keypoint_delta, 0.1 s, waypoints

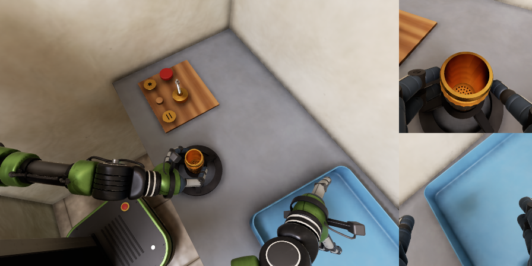R 268 549 39, 67 74 11, -7 21 -98, 126, tips 0 -75 146, 12 74 147, -12 74 147. L -50 612 188, 51 63 59, 75 1 -66, 59, tips 0 39 145, 12 -38 147, -12 -38 146. Base. Camera 1522, -5 91 41, 100 5 0

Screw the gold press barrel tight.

R500500501500501499499500499 L516499489483499534456500511t500500500i500500500 B499500500
